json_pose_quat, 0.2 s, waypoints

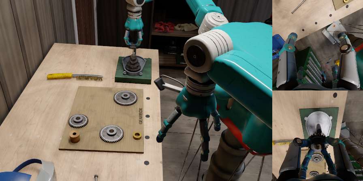R 309 -499 1048, 0 1 -100, -40 92 1, 29, tips 0 -21 122, 21 0 122, 0 21 122, -21 0 122. L 389 229 1182, 0 0 -100, 0 -100 0, 126, tips 0 73 123, 73 0 123, 0 -73 123, -73 0 123. Camera 655 617 1628, -26 -76 -59, -96 28 5
{"right": {"position": [0.309, -0.499, 1.048], "rotation": [0.000, -0.205, 0.979, 0.003], "gripper": 0.029, "thumb": [0.000, -0.021, 0.122], "index": [0.021, 0.000, 0.122], "middle": [0.000, 0.021, 0.122], "ring": [-0.021, 0.000, 0.122]}, "left": {"position": [0.389, 0.229, 1.182], "rotation": [0.000, -1.000, 0.000, 0.001], "gripper": 0.126, "thumb": [0.000, 0.073, 0.123], "index": [0.073, 0.000, 0.123], "middle": [0.000, -0.073, 0.123], "ring": [-0.073, 0.000, 0.123]}}

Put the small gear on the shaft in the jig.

{"right": {"position": [0.296, -0.522, 1.045], "rotation": [0.000, -0.203, 0.979, 0.002], "gripper": 0.014, "thumb": [0.000, -0.001, 0.112], "index": [-0.009, 0.000, 0.103], "middle": [0.000, -0.010, 0.103], "ring": [0.009, 0.000, 0.103]}}
